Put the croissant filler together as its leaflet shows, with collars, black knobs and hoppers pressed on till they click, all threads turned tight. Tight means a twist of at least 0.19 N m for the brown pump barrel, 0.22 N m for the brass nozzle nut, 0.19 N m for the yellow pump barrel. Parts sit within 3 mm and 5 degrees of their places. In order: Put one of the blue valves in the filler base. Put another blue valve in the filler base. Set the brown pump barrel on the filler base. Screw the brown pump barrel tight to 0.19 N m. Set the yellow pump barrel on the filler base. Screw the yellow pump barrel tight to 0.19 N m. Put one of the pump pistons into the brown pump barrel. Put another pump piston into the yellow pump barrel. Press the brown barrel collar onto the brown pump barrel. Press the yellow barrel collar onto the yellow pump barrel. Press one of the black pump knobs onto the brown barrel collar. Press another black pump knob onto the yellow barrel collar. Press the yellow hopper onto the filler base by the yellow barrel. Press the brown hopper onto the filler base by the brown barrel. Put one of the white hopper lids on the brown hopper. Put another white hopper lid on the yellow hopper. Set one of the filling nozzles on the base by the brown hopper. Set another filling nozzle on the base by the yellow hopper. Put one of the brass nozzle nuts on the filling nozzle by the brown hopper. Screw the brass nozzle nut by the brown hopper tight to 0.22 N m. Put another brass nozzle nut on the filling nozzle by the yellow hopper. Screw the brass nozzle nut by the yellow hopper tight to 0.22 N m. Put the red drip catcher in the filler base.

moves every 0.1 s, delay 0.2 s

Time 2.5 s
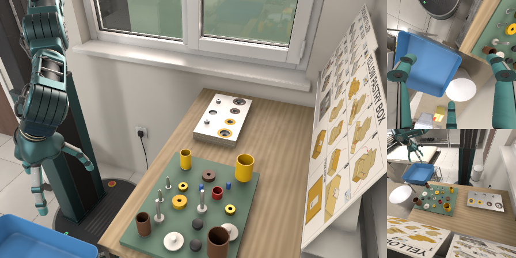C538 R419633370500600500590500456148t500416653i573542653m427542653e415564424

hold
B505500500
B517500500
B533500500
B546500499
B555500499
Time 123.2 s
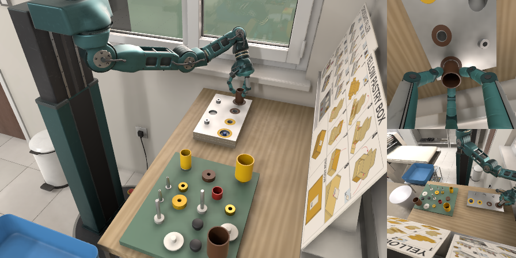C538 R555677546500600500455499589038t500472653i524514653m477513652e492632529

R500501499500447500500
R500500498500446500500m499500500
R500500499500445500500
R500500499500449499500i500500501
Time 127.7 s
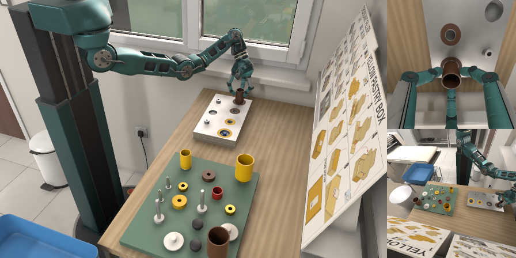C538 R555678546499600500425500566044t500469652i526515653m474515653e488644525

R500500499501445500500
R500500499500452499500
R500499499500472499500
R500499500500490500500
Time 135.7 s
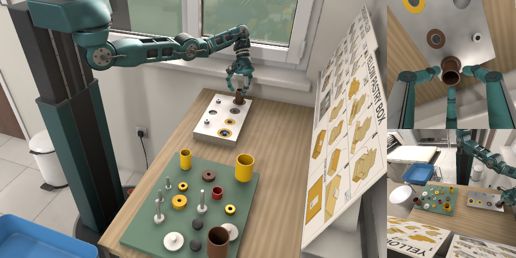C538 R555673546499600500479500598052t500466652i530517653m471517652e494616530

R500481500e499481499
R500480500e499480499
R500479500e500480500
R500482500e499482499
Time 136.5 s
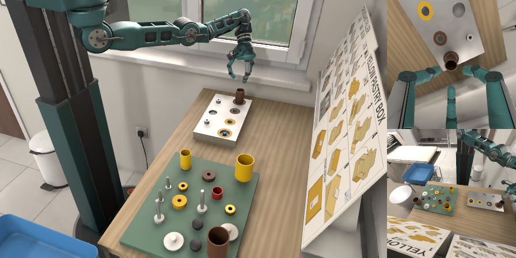C538 R555657546500600500479500598052t500466652i530517653m471517652e494601530

R500482500e499482499
R500482500e499483499
R500483500e499484499
R500484500e499484499
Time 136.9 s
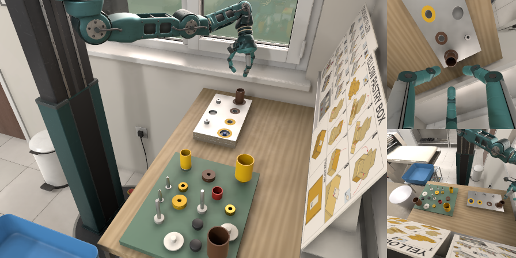C538 R555649546500600500479500598052t500466652i530517653m471517652e494593530

R500484499e500484500
R500484499e500484500
R500485500e499484499
R500484500e499484499
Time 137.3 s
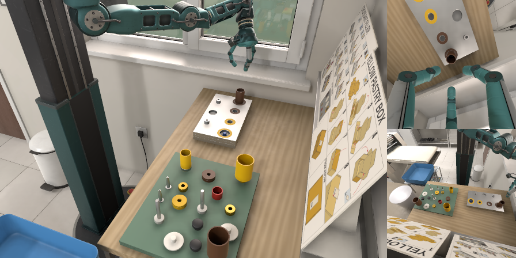C538 R555643545500600500479500598052t500466652i530517653m471517652e494588530

R500482500e499483499
R500482500e499482499
R499483500e500483500
R499482500e500483500
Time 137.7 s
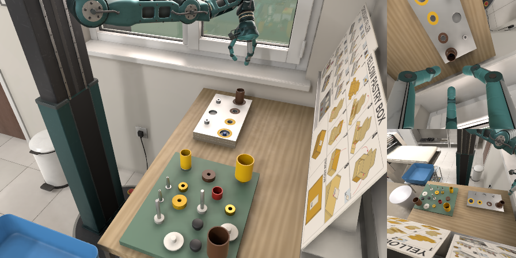C538 R555636546500600500479500598052t500466652i530517653m471517652e494579530

R500481500e499481499
R500481500e500480500
R500481500e500481500
R500483500e500483500
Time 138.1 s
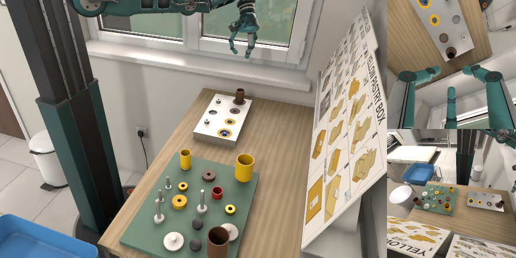C538 R555628546500600500479500598052t500466652i530517653m471517652e494572530

R500485500e499484499
R500485499e500483499
R500487500e499481499
R500492500e499486500
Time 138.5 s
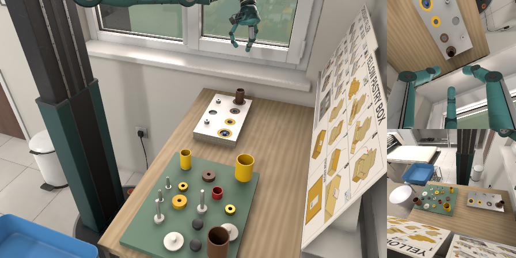C538 R555622546499600500479500598052t500466652i530517653m471517652e494566530

R500497500
hold
hold
hold
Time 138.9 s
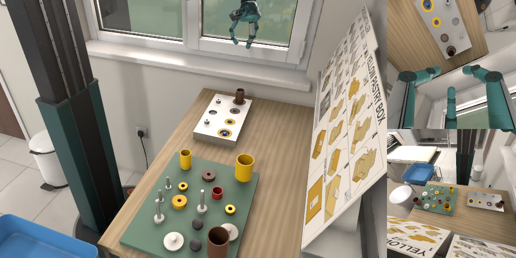C538 R555619546499600500479500598052t500466652i530517653m471517652e494561530

R500497490500499500500
R498496480500497500500
R496505467500495500500
R495516457500493500500
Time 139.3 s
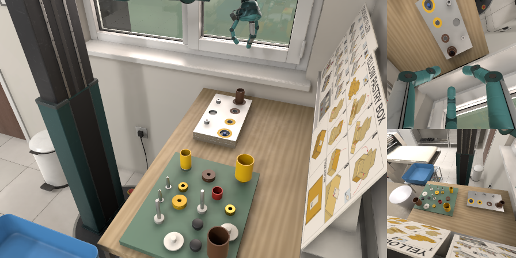C538 R555618542500600500477500597052t500466652i530517653m471517652e494569527

R495524449500492500500
R496526449500492500500
R494526450500492500500
R491526451500493500500
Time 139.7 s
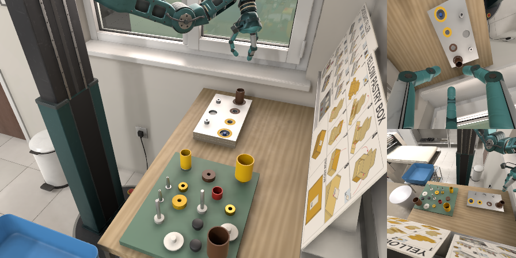C538 R553627523500600500467500594052t500466652i530517653m471517652e489590515

R486526453500493500500
R482525453499493500500
R478524454499493499500
R475524455500493500500
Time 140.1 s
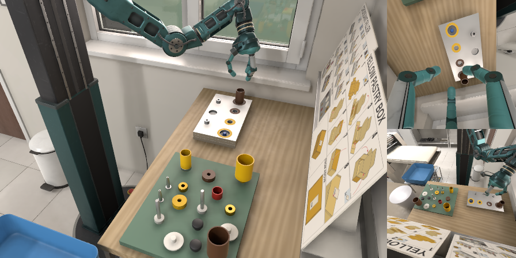C538 R547638503500600500457500590052t500466652i530517653m471517652e481606503

R472523457500494500500
R470522458500494500500
R467521460500494500500
R465520461500494500500
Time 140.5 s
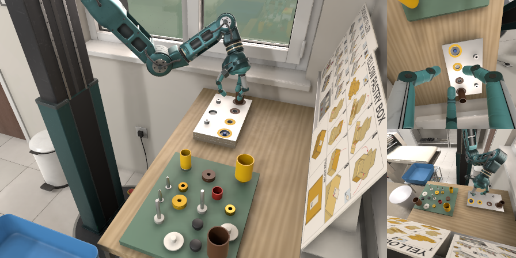C538 R536647484500600501449500586052t500466652i530517653m471517652e468618493

R463520462499495500500
R462520462499495500500
R462519463500495500500
R462519463500495500500
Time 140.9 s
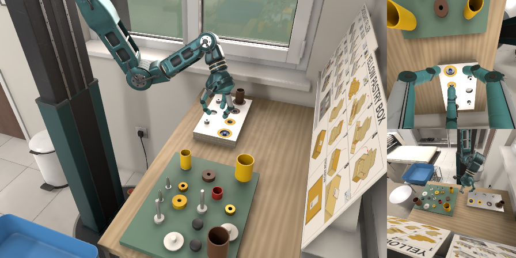C538 R520656468500600500442500581052t500466652i530517653m471517652e451627486

R462520464500495500500
R462520464499495500500
R464521466499495500500
R467522469499495500500
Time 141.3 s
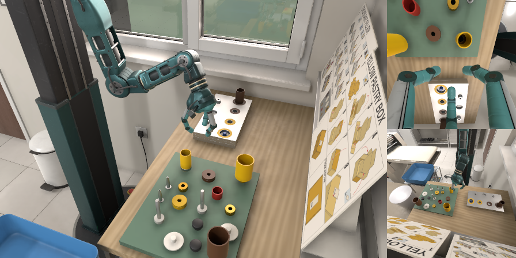C538 R504664453500600501436500577052t500466652i530517653m471517652e434631484

R477521478
R488518489500499500500
R496511496
hold
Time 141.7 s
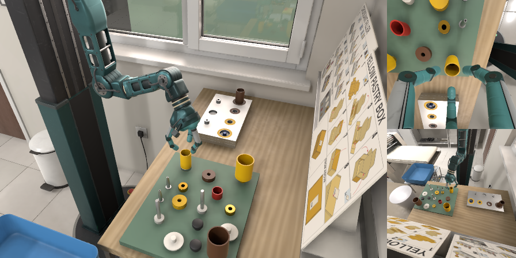C538 R494672444501600500432500574052t500466652i530517653m471517652e426632485

R500501500
hold
hold
R501503500
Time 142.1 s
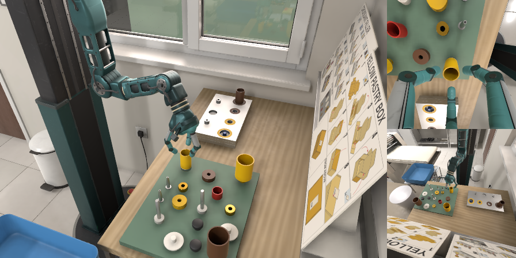C538 R494674444500600500432500574052t500466652i530517653m471517652e425632486

R502507500
R501511500
R501514500
R500513500
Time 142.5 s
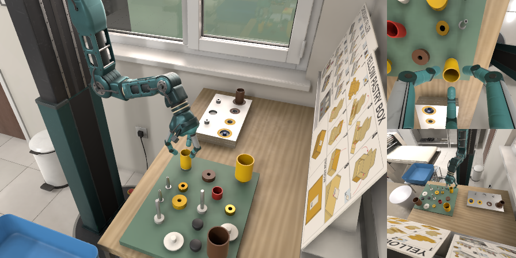C538 R494676444500600500432500574052t500466652i530517653m471517652e424632486

R500509500
hold
R500501500
hold
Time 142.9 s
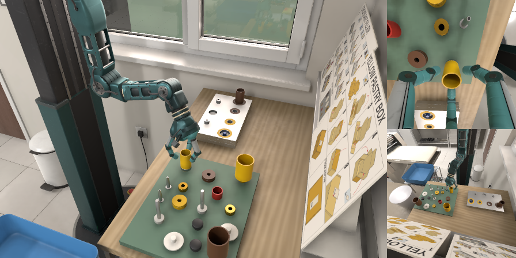C538 R494680444500600500432500574052t500466652i530517653m471517652e424632486

hold
Rt500504500i496498500m504498500
Rt500505500
Ri496497500m504498500
R500500500500499500500t500505500i496497500m504498500
Rt500505500i496497500m504498500
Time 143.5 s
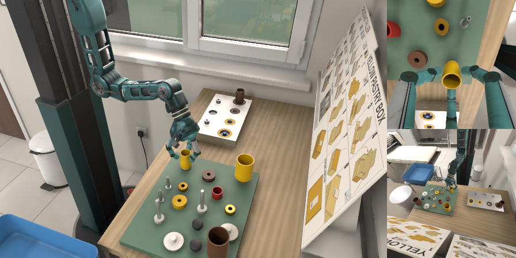C538 R494680444500600500432500574044t500470652i526515652m474515652e424632486

Rt500505500i496497500m504498500
Rt500500501i495497500m504498500
Rt500503499i496498499m503498499
Rt500508497i490494496m510494496
Rt500514494i485491492m515491492
Rt500514494i483490491m516490492
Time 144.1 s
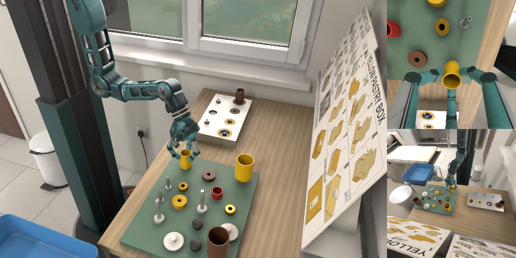C538 R494680444501600500432500573036t500474653i523513653m477513653e424632486

hold
Ri484491492
hold
hold
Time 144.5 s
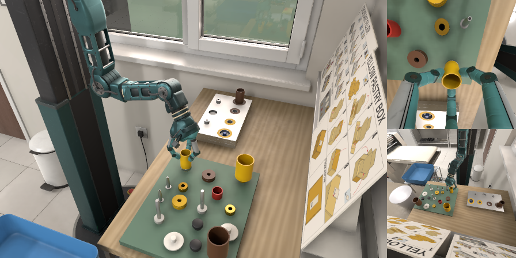C538 R494680444500600500432500573034t500475652i522513652m478513652e424632486

R506491507500498500500
R513483515500495501500
R522482525500490500500
R529487532500486500500
R534489538500484500500
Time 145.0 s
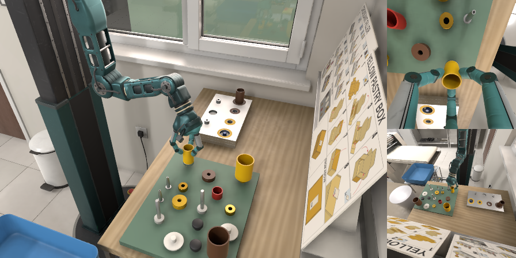C538 R498676448500600500428500570034t500475652i522513652m478513652e425632486

R535491539500484500500
R535492540500484500500
R534493539501484500500
R534494540501483500500
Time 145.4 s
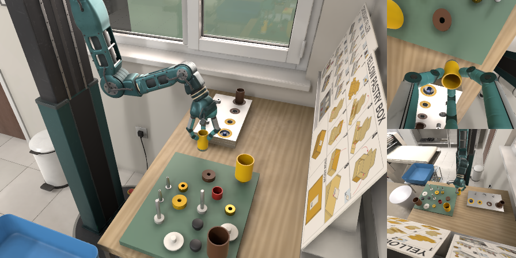C538 R514672465500600499413500549034t500475652i522513652m478513652e436631485

R534495539501483500500
R532497536501484499500
R528500532501485499500
R518506521500489500500
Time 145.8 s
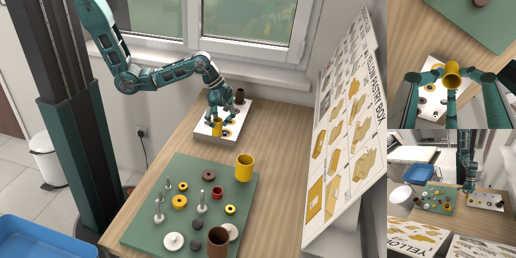C538 R526670479499600500405499530034t500475652i522513652m478513652e445629486

R509509510500493500500
R502507502
hold
R499500499501500499500
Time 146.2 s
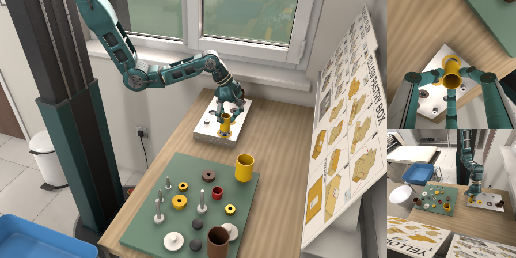C538 R533672487499600500401499516034t500475652i522513652m478513652e451627488

hold
hold
hold
hold
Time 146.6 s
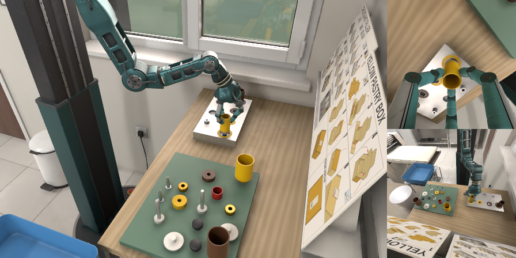C538 R533673487500600500401500516034t500475652i522513652m478513652e451627488

R500502500
R500504500
R500505500i485490492m514491493
R500505500i485490492m514491493
R500505500i485490492m514491493
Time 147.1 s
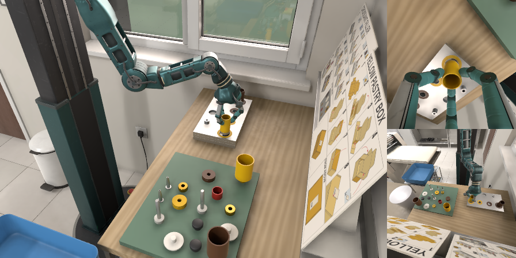C538 R533674487500600500401500516034t500475652i522513652m478513652e451627488

R500505500i485490492m514490493
R500505500i485489492m514490493
R500504500i485489492m514490493
Ri485489492m514490493
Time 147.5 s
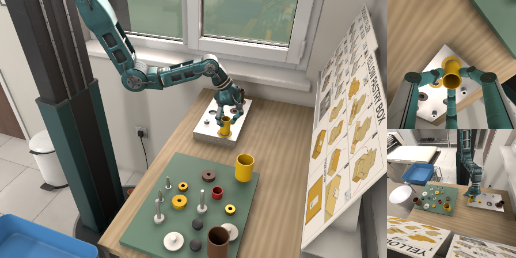C538 R533676487500600500401500516034t500475652i522513652m478513652e450627488

Ri485489492m514490493
Ri485489492m514490493
Ri485489492m514490493
R500501500500503500500t500514494i483488491m516489492
R500501500500521500500t500515493i481487490m518488491
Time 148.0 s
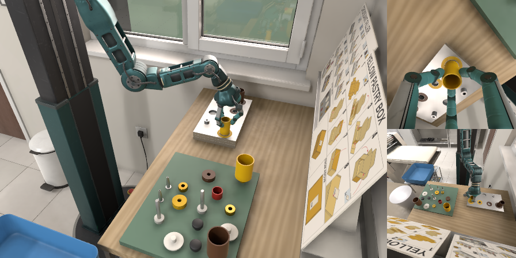C538 R533676487500600500401500516034t500475652i522513652m478513652e450627488

R500501500500541501500t500516493i481487490m518488491
R500501500499552501500i481487490m518488490
R500501500499553500500i481487490m518488490
R500501500500553500500i481487490m518488491
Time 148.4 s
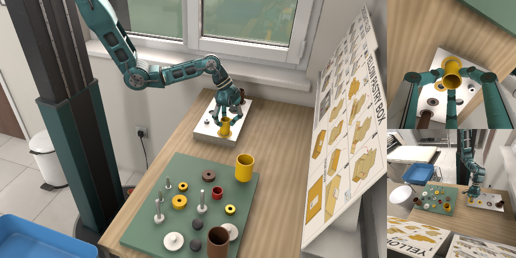C538 R533676487500600500420499560034t500475652i522513652m478513652e454626491

R500501500500554500500i481487490m518488491
R500501500500554500500i481487490m518488491
R500501500500553500500i481487490m518488491
R500501500500553500500i481487490m518488491
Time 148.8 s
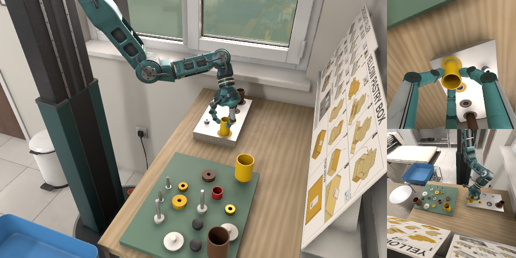C538 R533677487500600500484500599034t500475652i522513652m478512652e465620494

R500501500500550501500i481487490m518488491
R500501500500532501500i481487490m518488491
Ri481487490m518488491
R500500500500502500500i481487490m518488491
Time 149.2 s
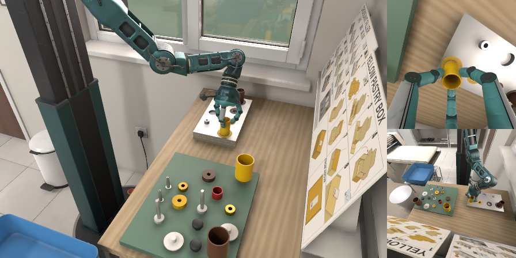C538 R533677487500600499547501588034t500475652i522513652m478512652e476612494

Ri481487490m518488491
Ri481487490m518488491
R500501500t500512495i486490493m514491494
Rt500504498i495496498m505497498
Rt500499500i501500500m499500500
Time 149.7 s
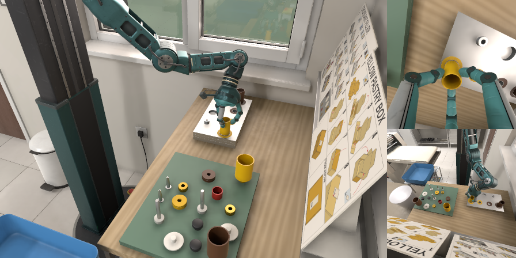C538 R533677487500600499548501587035t500474652i523513652m478513652e477611494

R500500500t500499500m499501500
R500500500501496500500t500498500i501501500m499501500
R501500500501478500500t500498500i502501500m498501500
R500500500500459500500t500497500i503502500m498501500
R499499501500449500500m498501500
R499499500500447500500
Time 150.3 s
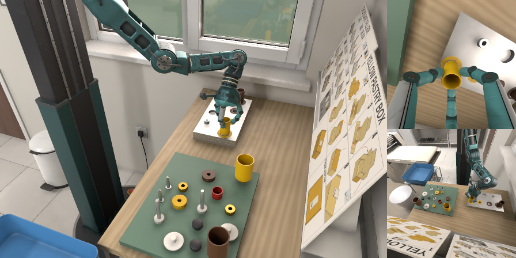C538 R533677487500600501537500593039t500472652i525514652m476514652e475613494

R500500500500447499500t500499500m499501500
R500500499500447499500
R500500499500447500500t500499500m499501500
R500500499500447500500
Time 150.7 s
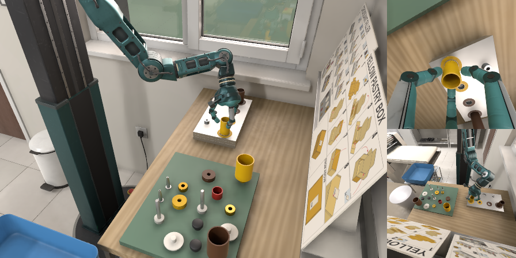C538 R533676487500600500455500589044t500470652i527515652m474515652e459623493

R499500500500447499500
R499500500500451499500
R500500499500468499500
hold
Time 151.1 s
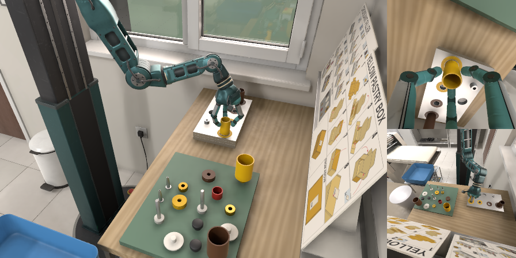C538 R533676487499600500409499542045t500469652i527516652m473515652e452626490

R500501499500498500500
R500500500
Rt500502500i498499500m502499500
Rt500504500i496498500m504498500
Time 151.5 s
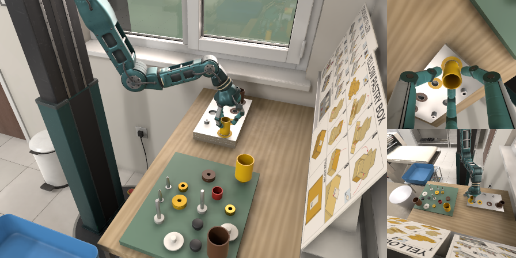C538 R533676487500600500401500515045t500469652i527516652m473515652e450627488

Rt500504500
R500501500500501501500t500504500i496498500m504498500
R500501500500505501500t500504500i496498500m504498500
R500501500500522500500t500500501i499500500m501500500
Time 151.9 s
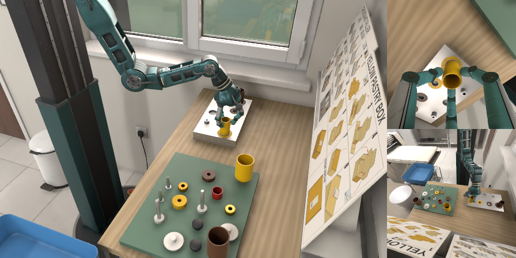C538 R533676487500600500401500516039t500473652i524514652m476514652e450627488

R499501500500540500500t500505498i492495497m508495497
R500500500500550500500t500512494i485491492m516491492
R501500500499553500500t500517492i480488489m521488489
R501499500499554500500i481489490
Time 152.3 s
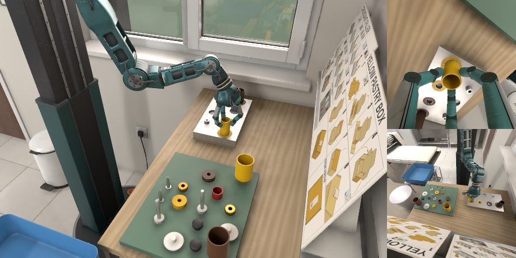C538 R533677487500600500410499544037t500473653i523513653m477513653e452626490

R501499500500554500500
R501499500500553500500m519489491
R501499500499553500500
R501499500499553500500
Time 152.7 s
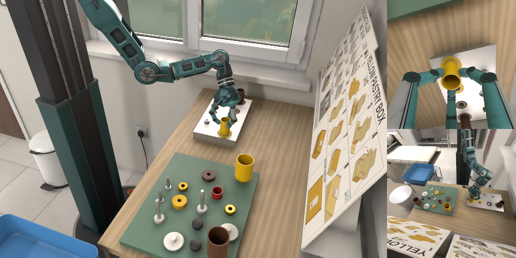C538 R533677487499600500465499594034t500474652i522512652m478513652e462622493

R500499500500550500500
R500498499500532500500
R500498499500513500500
hold
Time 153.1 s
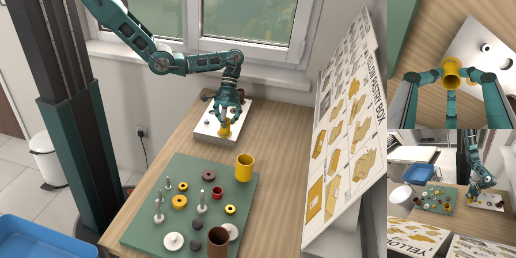C538 R533677487500600500544500590034t500474652i522512652m478513652e476612494

hold
R500498499500499500500t500512495i486492493m514491493
R500499499500495500500t500504499i495497498m505497498
R500499500500478500500t500499500i501500500m499500500
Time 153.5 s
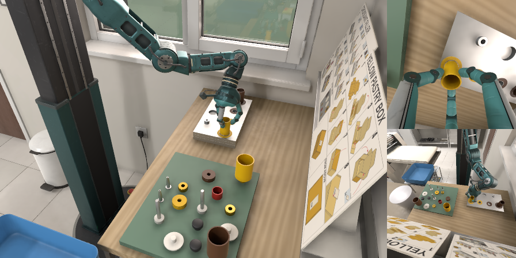C538 R533677487500600500549500587034t500474652i522512652m478513652e477612494

R500499500500459500500t500499500
R500499500500449500500t500498500i501501500m498501500
R499500500500447500500t500498500i501501500m498501500
R499500500500447500500t500498500i502501500m498501500
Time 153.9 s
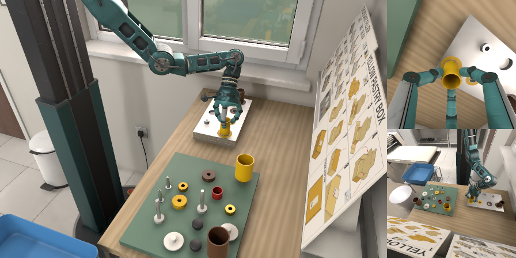C538 R533677487500600500511500599038t500472652i524514652m477513652e469618495

R499500500500447500500
R499500499500447500500t500499500i502501500m498501500
R499501499500447500500t500499500m498501500
R500501499500447500500t500499500
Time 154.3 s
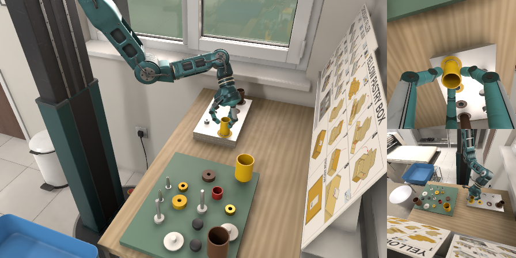C538 R533676487499600500447500585042t500470652i525515652m475514652e459623493

R500500499500450499500
R500499499500468499500
hold
R500501500500498500500
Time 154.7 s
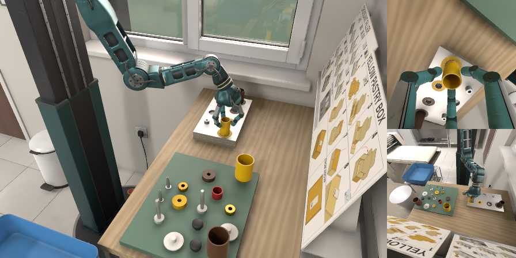C538 R533677487499600500404499526045t500469652i527515652m474515652e451627489

R500501500m499500500
hold
Rt500502500i498499500m502499500
Rt500505500i496498500m504498500
